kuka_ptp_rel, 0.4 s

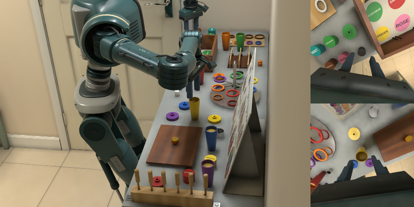R joints 87 51 -95 131 -95 85 -72, 331 -165 123, -1 1 -100, -48 -88 -1, 54. L joints 91 88 -105 101 -92 77 -41, 367 489 81, -1 0 -100, -81 -59 1, 46. Torso joints 453. Base. Camera 251 -1705 1009, -4 86 -52, 100 -1 -8

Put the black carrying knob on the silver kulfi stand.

L: PTP_REL {A1 -0.63, A2 -0.04, A3 -0.40, A4 -0.26, A5 -0.24, A6 -1.14, A7 -0.09}
